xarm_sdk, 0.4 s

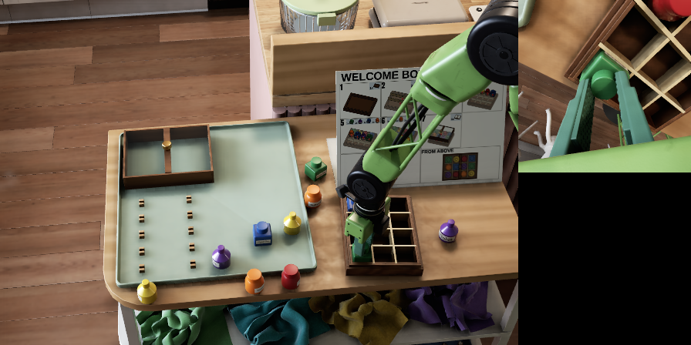R 646 -17 54, 0 0 -100, -14 -99 0, 25. Base. Camera 333 1046 1436, 33 -61 -72, -88 -48 0
arm.set_servo_cartesian([646.3, -17.3, 54.3, 179.9, 0.2, -8.1])
arm.set_gripper_position(204)
base.move(0.0, 0.0, 0.0)

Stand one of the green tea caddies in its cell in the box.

arm.set_servo_cartesian([646.3, -17.2, 47.7, 179.9, 0.1, -8.1])
arm.set_gripper_position(326)
base.move(0.1, 0.1, 0.0)
